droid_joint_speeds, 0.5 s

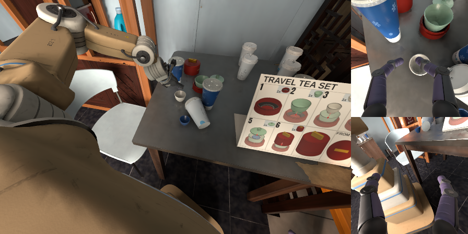R joints -19 55 -1 101 -64 37 120, 219 -241 778, 11 95 -27, 89 -22 -40, 126, tips 0 -74 146, 0 74 147. L joints 105 56 -121 106 -45 -32 -129, 529 397 846, 64 11 -76, 17 -99 0, 26, tips 0 21 146, 0 -21 147. Torso joints 424. Base. Camera 87 47 1287, 49 39 -78, 62 -78 0

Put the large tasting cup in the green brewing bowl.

[0.00, 0.00, 0.00, 0.00, 0.00, 0.00, 0.00, 0.00, 0.000, 0.000, 0.000, 0.000, 0.000, 0.000, -0.07, -0.01, -0.01, -0.02, 0.08, -0.03, -0.03, 0.81, 0.000, -0.002, 0.000, 0.000, 0.000, 0.000, 0.000, 0.000, 0.000, 0.000]
